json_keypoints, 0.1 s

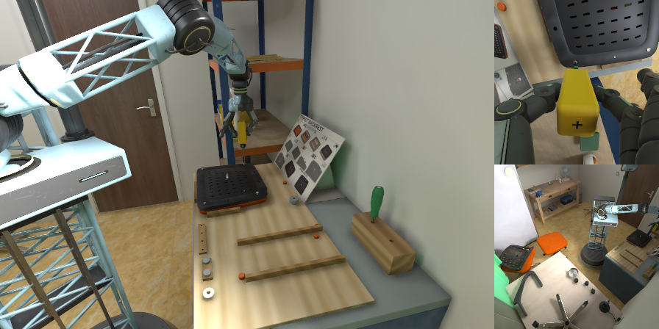R 36 835 228, -3 -1 -100, -81 -59 3, 35, tips 0 -31 175, 30 95 176, 0 27 177, -30 95 176. Base. Camera 798 -8 588, -60 68 -43, 77 64 -5
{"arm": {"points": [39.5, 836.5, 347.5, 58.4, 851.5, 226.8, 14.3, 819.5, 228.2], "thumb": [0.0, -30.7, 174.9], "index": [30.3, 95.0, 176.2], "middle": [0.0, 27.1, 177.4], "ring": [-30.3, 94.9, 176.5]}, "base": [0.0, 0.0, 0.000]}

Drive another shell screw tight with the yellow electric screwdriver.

{"arm": {"points": [39.5, 835.8, 344.5, 52.5, 846.5, 224.0, 20.4, 823.2, 225.0], "thumb": [0.0, 1.7, 161.6], "index": [30.3, 95.8, 176.3], "middle": [0.0, -21.8, 150.5], "ring": [-30.3, 94.8, 176.6]}, "base": [0.0, 0.1, 0.000]}
